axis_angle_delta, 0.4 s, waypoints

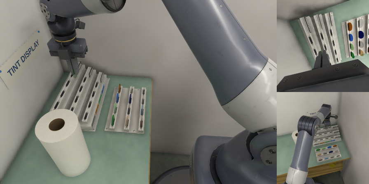R 564 -327 142, -1 1 -100, -100 1 1, 2. Base. Camera 317 182 563, 2 -71 -71, -100 -6 3

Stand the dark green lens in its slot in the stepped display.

position: 3.9 0.7 -2.2; rotation: -0.04 -1.00 -0.08 0.3; gripper: 0.0
base: 0.0 0.0 0.0
